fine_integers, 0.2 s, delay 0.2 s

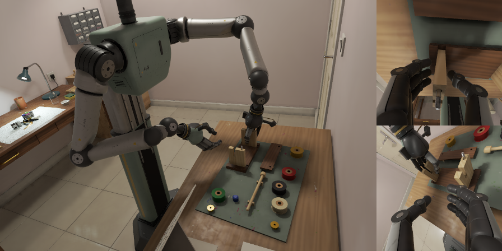R 381 -3 140, 47 67 -57, 43 -74 -51, 32, tips 0 -26 145, 23 24 147, 0 24 147, -23 24 147. L 487 152 65, -23 5 -97, -3 -100 -4, 32, tips 0 26 145, 23 -24 147, 0 -24 147, -23 -24 147. Base. Camera 814 -811 762, -49 71 -51, 86 49 -15
38082,-291,14050,-22839,-3261,-8283,3181,0,-2571,14497,2303,2402,14659,0,2380,14693,-2303,2370,14671,48677,15172,6482,-30772,343,3624,3202,0,2611,14461,2303,-2362,14668,0,-2361,14669,-2303,-2361,14669,0,0,0

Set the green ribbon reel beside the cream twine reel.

39415,-5328,12520,-23175,-5263,-9189,5301,0,-3771,14501,2303,3618,14664,0,3644,14697,-2303,3633,14675,49495,15059,11531,-30772,343,3623,3200,0,2647,14453,2303,-2335,14666,0,-2334,14667,-2303,-2334,14667,-4,-4,1
